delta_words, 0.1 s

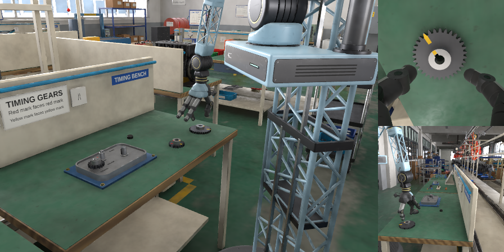R 67 508 1521, -1 100 -1, -75 -1 -66, 73, tips 0 -50 176, 30 123 159, 0 47 178, -30 123 159. Camera 1416, 1 35 94, 100 -2 0

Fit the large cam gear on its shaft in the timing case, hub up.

R down 16 away 1 tipaway 1 open 1t500500500i500503497m500500500r500502498
